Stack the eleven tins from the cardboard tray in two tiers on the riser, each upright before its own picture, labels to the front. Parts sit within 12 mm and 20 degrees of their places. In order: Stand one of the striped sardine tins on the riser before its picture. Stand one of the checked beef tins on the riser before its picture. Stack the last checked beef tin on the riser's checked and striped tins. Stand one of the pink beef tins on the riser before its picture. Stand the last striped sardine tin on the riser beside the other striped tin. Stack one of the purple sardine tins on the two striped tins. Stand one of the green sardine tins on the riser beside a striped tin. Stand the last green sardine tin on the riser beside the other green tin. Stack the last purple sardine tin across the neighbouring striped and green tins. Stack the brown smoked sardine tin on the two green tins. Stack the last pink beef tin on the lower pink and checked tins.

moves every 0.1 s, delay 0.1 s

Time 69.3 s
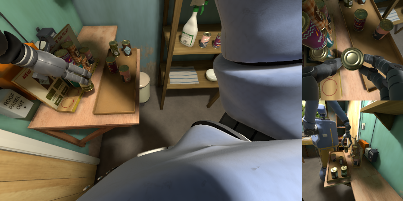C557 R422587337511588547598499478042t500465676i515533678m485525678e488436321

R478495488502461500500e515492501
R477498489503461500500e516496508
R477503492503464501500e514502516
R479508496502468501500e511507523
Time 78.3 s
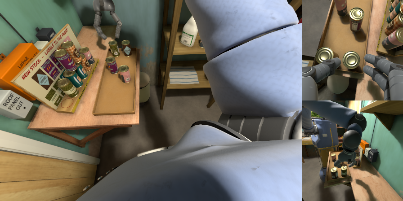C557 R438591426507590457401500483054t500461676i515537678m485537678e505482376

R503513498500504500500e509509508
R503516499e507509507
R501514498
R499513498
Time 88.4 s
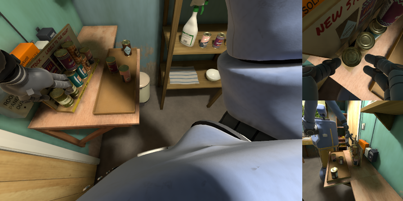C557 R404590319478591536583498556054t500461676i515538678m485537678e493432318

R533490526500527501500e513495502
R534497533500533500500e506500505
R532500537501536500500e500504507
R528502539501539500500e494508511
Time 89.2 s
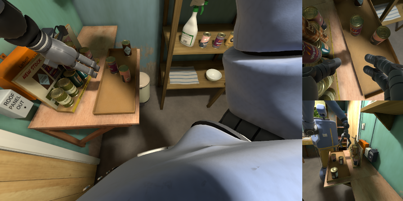C557 R430586348516591539592500462054t500461676i515538678m485537678e499433326

R513503542501541499500e489524528
R511504542501541499500e490526530
R509504542501540499500
R508504538501537499500
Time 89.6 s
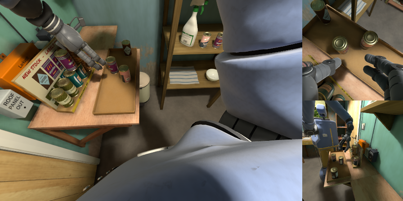C557 R437587367537590522551500414054t500462676i515538678m485537678e496443338

R507505533501532499500
R505506524501523499500
R502506514501515499500
R501503505501507499500
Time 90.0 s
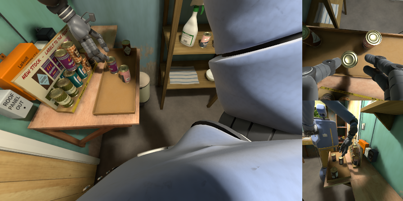C557 R440590381543590502505499400054t500461676i515538678m485537678e496454350

R500500500
hold
hold
R499506498
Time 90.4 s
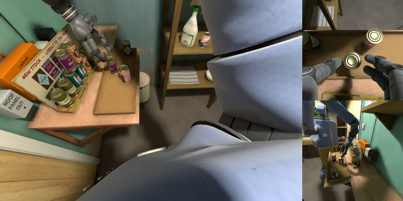C557 R441591383544590499499500400054t500461676i515538678m485537678e495456352

R498513498e495509506
R498516498e495510507
R499514498e496510507
R500513499e497510507
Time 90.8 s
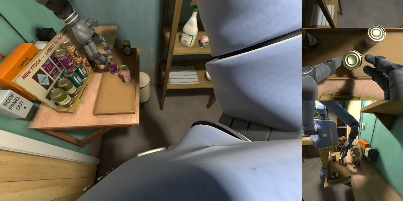C557 R440596382544590500499500400054t500461676i515538678m485537678e494458354

R500512499500500501500e498510507
R500507498
hold
R499498499
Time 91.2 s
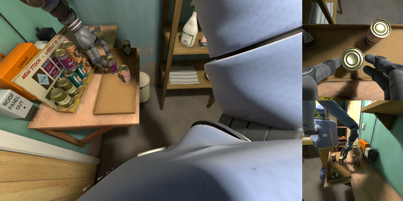C557 R440601382544590499499500400054t500461676i515538678m485537678e494461356

hold
hold
hold
Rt500504500i500495500m500496500
hold
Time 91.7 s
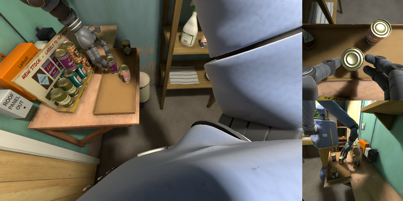C557 R440601383543590499499500400053t500462676i515537678m485537678e494461356

Rt500504500i500495500m500495500
Rt500499500i500501500m500496500
Rm500496500
Rm500496500
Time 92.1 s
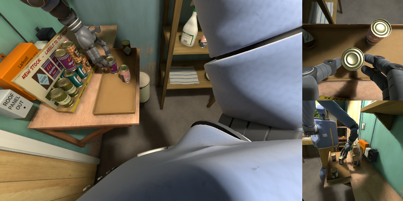C557 R440601383543590499499500400048t500463676i515536678m485532678e494461356

Ri500499500m500496500
Rm500496500
Rm500496500
Rm500496500
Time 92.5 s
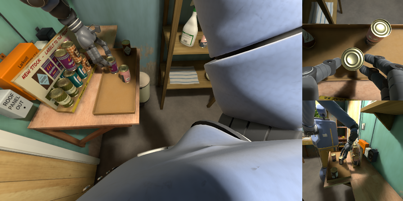C557 R440601383543590499499500400046t500462676i515535678m485527678e494461356

Rm500496500
Rt500507499i500495499m500496499
Rt500514497i500489497m500492497
Rt500520494i500485496m500487495
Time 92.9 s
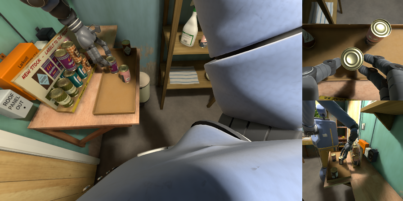C557 R440601383543590499499500400043t500464676i515534678m485525678e494461356

Rt500518495m500488496
Rt500519495i500484496m500487496
hold
Rt500518495i500483496
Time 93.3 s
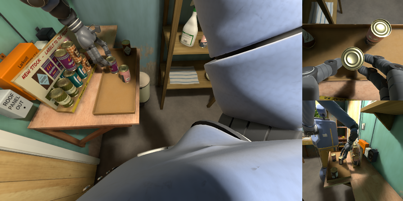C557 R440601382543590499499500400040t500466676i515533678m485523677e494461356

hold
hold
hold
R499498498
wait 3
R500489499
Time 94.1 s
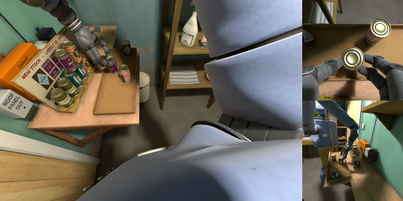C557 R440601382543590499499500400040t500466676i515533678m485523677e494461356

R499480497500499500500
R496475491500491500500
R493473483500482499500
R488473475500472499500
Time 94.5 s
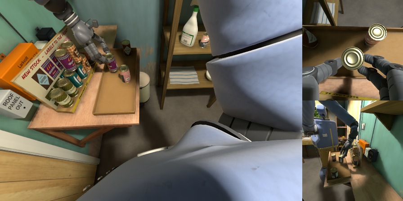C557 R440595381543590502505500400040t500466676i515533678m485523677e495456352

R486475470500464500500e496468461
R485476467500462500500e502468460
R486476468500462500500e507471464
R485478469499462500500e512473468
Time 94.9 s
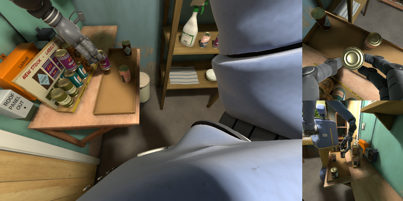C557 R434584370537590523553500415040t500466676i515533678m485523677e494442335

R484479470499462500500e519480483
R483480470499462500500e524487497
R482480472499462500500e525486495
R480481473499462500500e524485490
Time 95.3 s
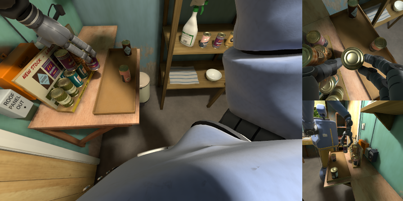C557 R426575357518590539592499460040t500466676i515533678m485523677e501433326

R478482472499462500500e525487492
R476483474499462500500e525490498
R475486476499462500500e523494503
R475493480499465500500e518499510
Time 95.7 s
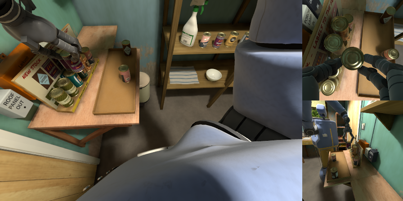C557 R416568346494590542598498518040t500466676i515533678m485523677e511426322

R477499486499470500500e511504514
R483506494499481500500
R489511499499491500500
R494508500500497501500
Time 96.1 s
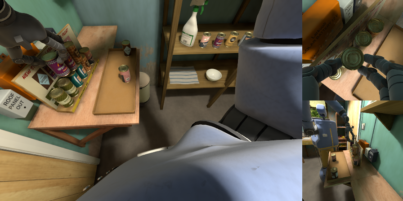C557 R407567339478591535581497558040t500466676i515533678m485523677e515427325

hold
hold
hold
R498504502500497500500
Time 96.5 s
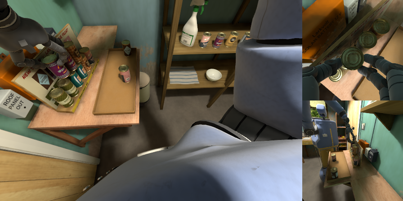C557 R405570340476591535580498560040t500466676i515533678m485523677e515428327

R497508505500495500500
R497509505500496500500
R498508503500497500500
R499507500500498500500
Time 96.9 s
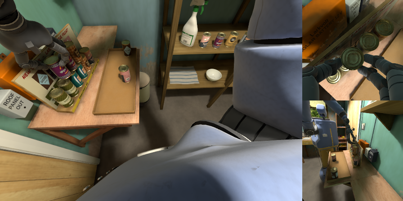C557 R404573342474591533576498564040t500466676i515533678m485523677e514430330

R499505498
R499502498
hold
hold
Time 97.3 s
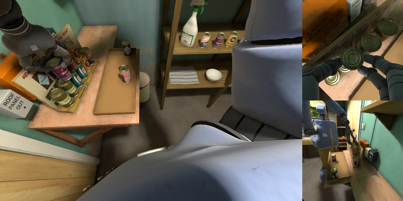C557 R404575342474591533575498566040t500466676i515533678m485523677e513431332

R500501499t500509498i500491498m500494499
Rt500499500i500499500m500499500
Rt500498500i500501500m500502500
Rt500498500i500503500m500503500
Rt500497500i500504500m500505500
Rt500497500
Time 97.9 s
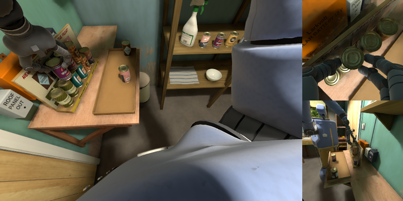C557 R404576342474591533575498566045t500463676i515536678m485525677e513431332

Ri500501500m500506500
Rt500500501m500509501
Rm500508501
Rm500506501
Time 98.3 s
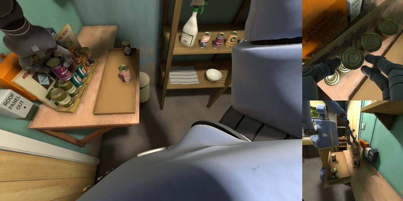C557 R404576342474591533575498566052t500461676i515538678m485533678e513431332

Rm500503500
hold
Rt500499500
R500494497
R502485496e509493494
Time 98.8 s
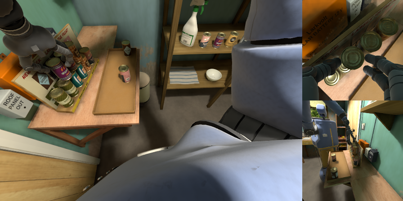C557 R404575342474591533575498566054t500461677i515538678m485537678e513431332

R506477498500501500500e516490492
R512473504500504500500e521490494
R519479515500509500500e522494499
R525492527500513500500e518501509
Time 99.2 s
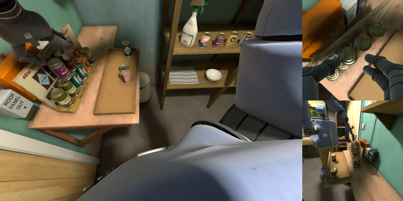C557 R408566344475591534578499562054t500461677i515538678m485537678e520427329

R528502535500516500500e517513528
R528507538500517500500e513516531
R527510538500517500500e508511520
R525509536501517500500
